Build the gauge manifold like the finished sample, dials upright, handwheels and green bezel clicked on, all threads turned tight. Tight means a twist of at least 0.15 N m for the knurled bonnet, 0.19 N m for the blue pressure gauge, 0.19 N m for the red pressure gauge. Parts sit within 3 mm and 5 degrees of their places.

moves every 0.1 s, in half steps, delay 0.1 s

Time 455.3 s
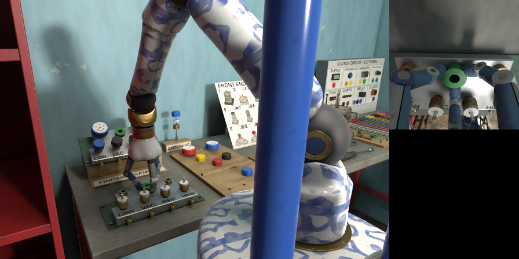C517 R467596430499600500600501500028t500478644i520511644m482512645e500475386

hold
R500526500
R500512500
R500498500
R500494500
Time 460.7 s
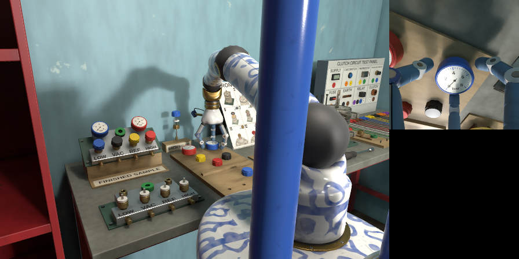C517 R519596519500600500593500537069t500458646i537521647m463522647e528514441

hold
Rt500504501i496497500m504497500
hold
Rt500504500i496497500m504497500
Rt500505500i495498500m504497500
Rt500505500i495498500m505497500
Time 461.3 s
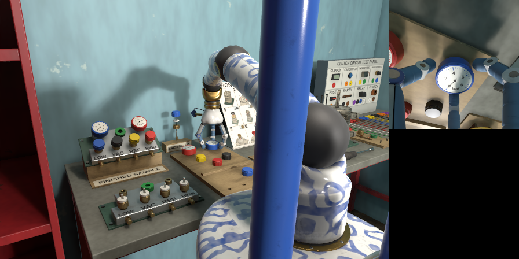C517 R519596519500600500593500537061t500462647i534519647m467519647e528514441

Rt500505500i495498500
Rt500505500i495497500m505498500
Rt500504498i494497498m506497498
Rt500512496i484491494m516491494
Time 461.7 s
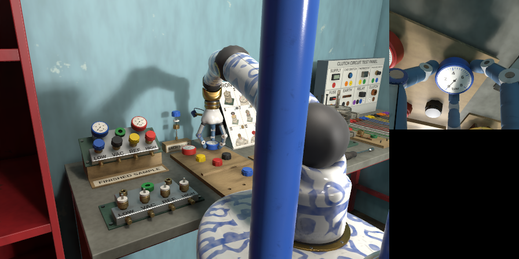C517 R519596519500600500593500537052t500467647i530517647m470517647e528514441

Rt500520492i475485488m526485488
R500494500t500522491i472484486m528484486
R500484500t500521492m527485487
R501472496500484500500i473485487
R500460492500458500500
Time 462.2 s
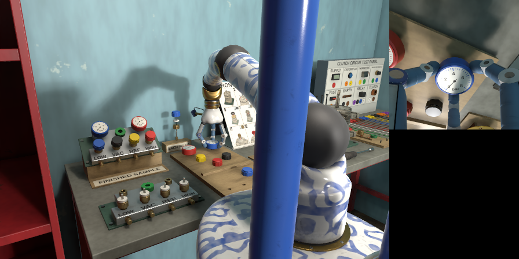C517 R519595519500600500593500537049t500468646i529517646m471516646e528513441

R491460473500428500500
R477468446498402499500
R465476429498388499500
R460482425498386499500
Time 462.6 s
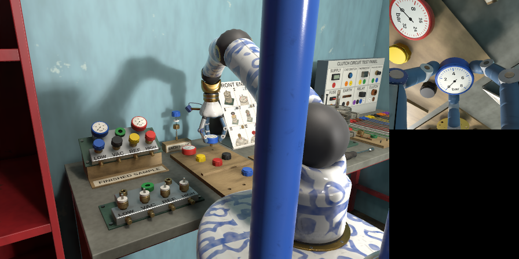C517 R517588513500600500563500578049t500468646i529517646m471516646e527501436

R458484425498384499500
R456484426498384501500
R454484425498384501500
R453486427498386499500
